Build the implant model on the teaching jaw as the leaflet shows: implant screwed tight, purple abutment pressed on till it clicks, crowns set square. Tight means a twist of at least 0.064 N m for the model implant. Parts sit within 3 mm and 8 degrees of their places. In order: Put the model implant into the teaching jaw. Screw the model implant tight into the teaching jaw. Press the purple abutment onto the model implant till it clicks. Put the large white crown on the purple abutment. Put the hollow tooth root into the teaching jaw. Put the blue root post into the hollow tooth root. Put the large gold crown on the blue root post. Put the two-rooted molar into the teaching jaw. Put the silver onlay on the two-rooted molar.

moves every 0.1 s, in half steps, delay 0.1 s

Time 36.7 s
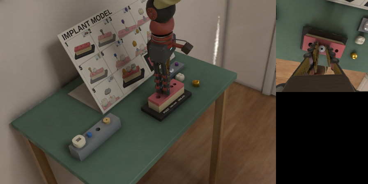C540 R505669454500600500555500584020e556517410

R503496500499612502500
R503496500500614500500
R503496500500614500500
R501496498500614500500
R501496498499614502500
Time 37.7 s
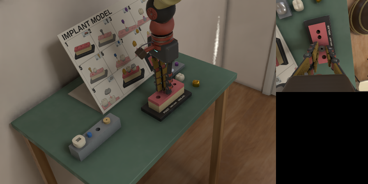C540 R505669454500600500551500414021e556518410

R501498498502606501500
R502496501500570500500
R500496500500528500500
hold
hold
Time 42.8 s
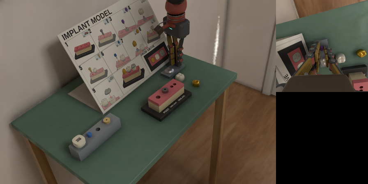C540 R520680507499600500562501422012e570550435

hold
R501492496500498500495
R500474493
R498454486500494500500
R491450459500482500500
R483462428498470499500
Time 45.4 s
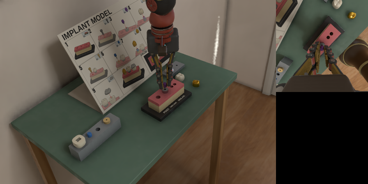C540 R505663454500600500600500497011e558513409

R503508502
R503512500
R502514501
R503514500
R503512500
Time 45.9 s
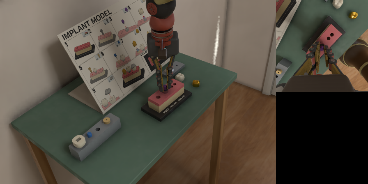C540 R505666454500600500600500497011e557515409

R503510500
R503514500500500500504
R503516500
hold
R503510500
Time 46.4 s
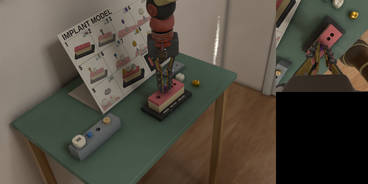C540 R505666454500600500600500497011e557517410

R503502500
R503496500
R503490500
hold
hold
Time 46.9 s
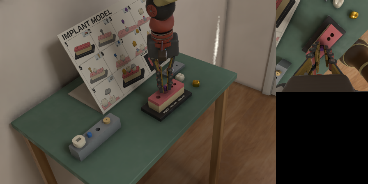C540 R505667454500600500600500497011e557517410

R503490500502500501510
R503490500502500501508
hold
hold
hold
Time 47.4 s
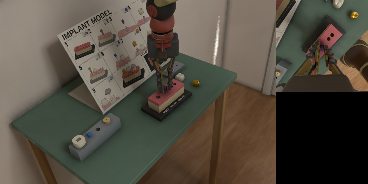C540 R505667454500600501600500497011e557516409

hold
R504498498
R503478500
R503458502500498500520
R509454514505488506500
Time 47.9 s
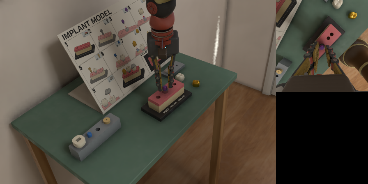C540 R505663454499600501600501497020e557514409

R520466524512480511500
R525486533517474515500
R523502536518472516500
R522512538519472514500
R522512538523472512500
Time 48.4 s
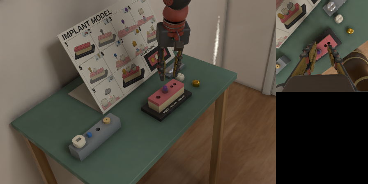C540 R510659462487599512598510518038e564507409

R523510536525472510500
R524510535525474510500
R523508536526474509500
R524510535527474507500
R523510536528474506500
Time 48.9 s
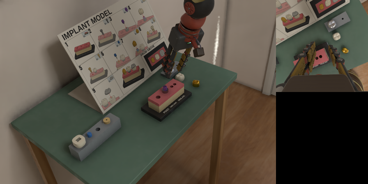C540 R515662472474592528589512543040e569508412

R525510538528474506500
R527510542526474504500
R524512542525472503500
R523522539519472504500
R523530534513474502500
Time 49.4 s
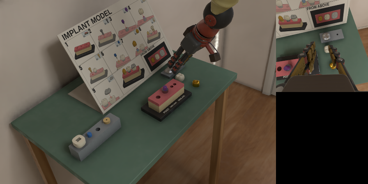C540 R520665481463584540577503563040e574513417

R515528521508484503500
R507524507
R504516498500498500500
R501506498
hold
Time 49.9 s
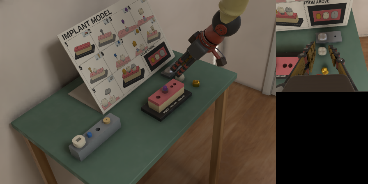C540 R523673486457581540568500573040e577521423

hold
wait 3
R501498496
R499498494
hold
hold
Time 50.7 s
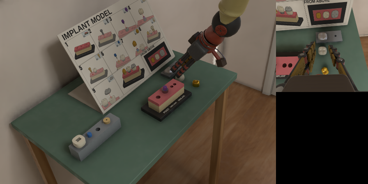C540 R522674486457581540568500573040e577521423

R501496498
hold
R500506503502500501500
R499516504
R500522503
R498520503
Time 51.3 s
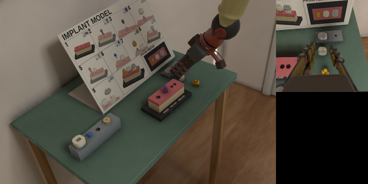C540 R522676487457581540568500573040e577524424

R500520500
R501516498
R501508498
hold
hold
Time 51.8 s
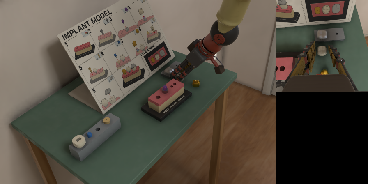C540 R522681487456580540568500573040e576529425

R502496497500502500486
hold
hold
hold
hold
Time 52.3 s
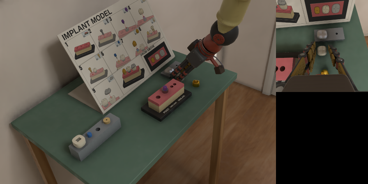C540 R522681487457580541569500573036e576529425

hold
hold
hold
R500492497500500500496
R500472497
R496446492
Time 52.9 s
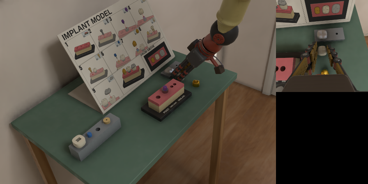C540 R522680487457581541569500573029e576528425

R488424472
R478418449
R467428426
R459446413
R456458404498500499500
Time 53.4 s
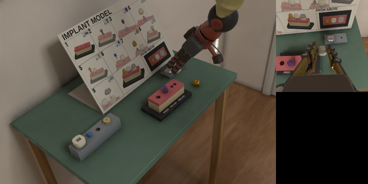C540 R517663476457580541569500572029e575513416

R455462405
R460470416500500500500
R467484429
R482502457
R494514481
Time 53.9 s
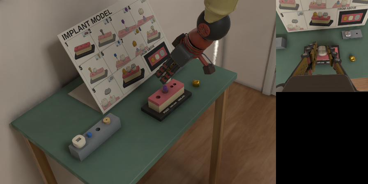C540 R507656454458581541569500572029e568504400

R501516496
R502510501
hold
hold
hold
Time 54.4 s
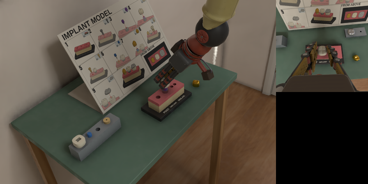C540 R506660454457581541569500572029e566506400

hold
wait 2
R504496501
R504496501
hold
hold
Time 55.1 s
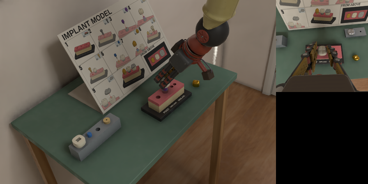C540 R506660454457581541569500572029e566506400

R503504502
R503510502
R503514502
R503516500
R503514500
R503510500
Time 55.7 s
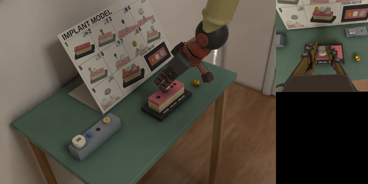C540 R506662454457581541569500572029e565509401

hold
hold
hold
hold
R503500500500500500510
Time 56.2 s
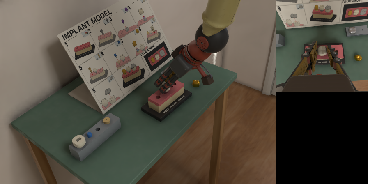C540 R506664454457581541569500572029e565510401

R503498500500500500508
hold
hold
hold
hold
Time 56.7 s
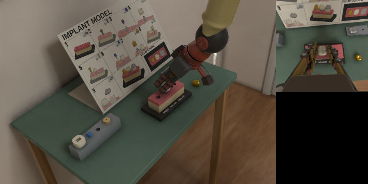C540 R506665454457581541569500572032e564511401

R504486501
R504466501
R491456496497496498493
R470462483490490493500
R448484470488482486500
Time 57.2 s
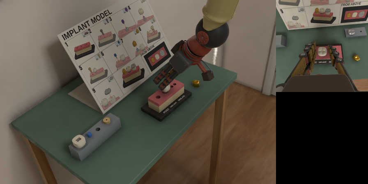C540 R506660454457581540568500573034e566506400

R431502462486476478500
R423516459486476475500
R422518458487474473500
R424518455487474473500
R423516454487474473500
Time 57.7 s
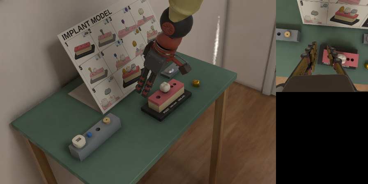C540 R488661444468592523553498585030e557508397

R424516455486474475500
R423518456486474475500
R426518459488476476500
R431516462489478477500
R445512467491482481500
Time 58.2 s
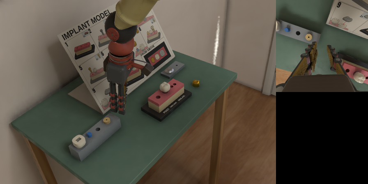C540 R470666433486599508533497594030e542523393

R463506476492488487500
R481502486495492494500
R490498493
R498498496500498500500
hold
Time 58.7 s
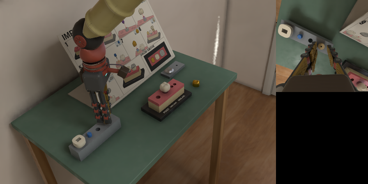C540 R458669427499600500521500598030e535536390

hold
hold
R502504501499500502500
R502510501
R502514501
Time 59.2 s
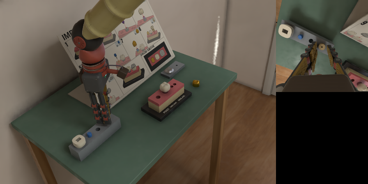C540 R457670427499600500520500598030e535537390

R502512501
hold
hold
hold
R504496498500500500487
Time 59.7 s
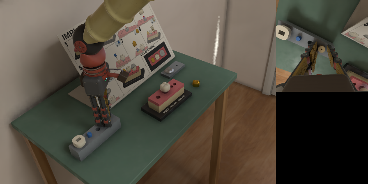C540 R457673427499600500520500598030e535540391

hold
hold
hold
hold
hold
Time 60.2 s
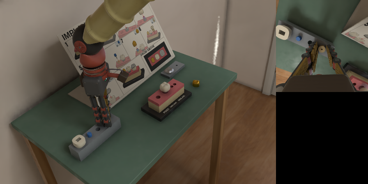C540 R457673427499600500520500598027e534540390

hold
hold
R504492501500500500496
R504476501
R503456500
R504440501
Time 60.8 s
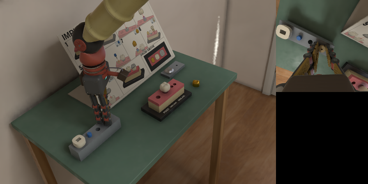C540 R457671427499600500520500598021e535539390

R510438503500496500500
R534450515500484500500
R559466528500472500500
R579482538498464499500
R582484540498462499500
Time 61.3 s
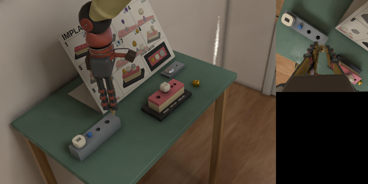C540 R463660430499600500510500600020e539525392

R583488538500462497500
R582488537501462498500
R583488538501462498500
R583486538500462500500
R579488538500464500500
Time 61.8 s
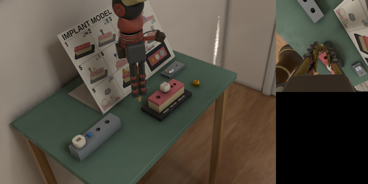C540 R486657441499600500472500596020e549515399

R571492535500468497500
R550500524500478497500
R528508513501488498500
R512510504
R506506499
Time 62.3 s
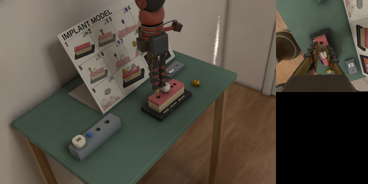C540 R499658448500600500453500588020e555510404

R503500500
hold
hold
hold
R501502498
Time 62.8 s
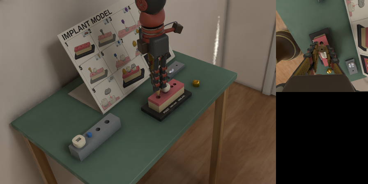C540 R499659448500600500453500588020e555511404

R501506496501500498500
R502510497
R501514498
R503522500
R504530501
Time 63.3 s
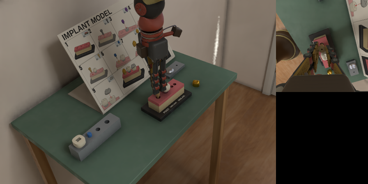C540 R498661448501600501453500588020e554513404

R504530501
R503528500
R503516500
R503508500
hold
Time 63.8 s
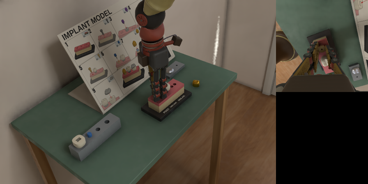C540 R498669448501600501453500588020e553519405

hold
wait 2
R503498500500500500510
R503498500500500500507
hold
hold
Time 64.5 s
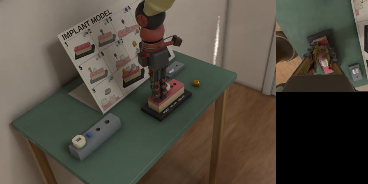C540 R498669448501600501453499588021e553519405

hold
hold
R501486498500498500495
R498466496
R478460486502490501500
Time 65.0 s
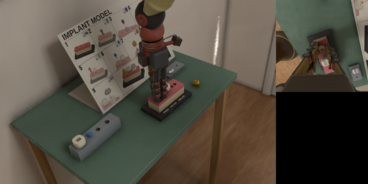C540 R498668447501600501452500588022e553519405

R449474465499478502500
R424494448500470500500
R414502442500466500500
R414502442499466502500
R415498443497466500500
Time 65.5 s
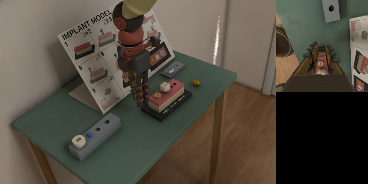C540 R482665436501600501434499575022e546520398

R417498444499468502500
R417498444499468502500
R417500444499468502500
R415500443499468502500
R422500448499470502500
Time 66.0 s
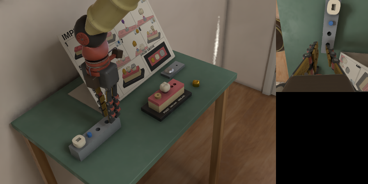C540 R459665422501600500415500552022e536529388

R434500455498476503500
R454504469499482504500
R476508482500490503500
R491510491
R500508497
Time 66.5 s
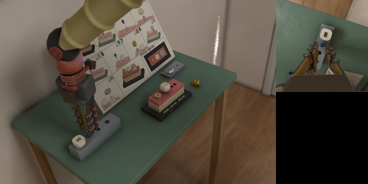C540 R445668413500600500407500537022e530541382

hold
R503498500
hold
hold
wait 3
R506494499
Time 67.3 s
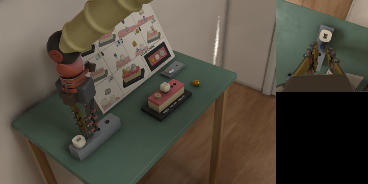C540 R445669412500600500407500538022e530543382

hold
hold
hold
R504506501
R503514502
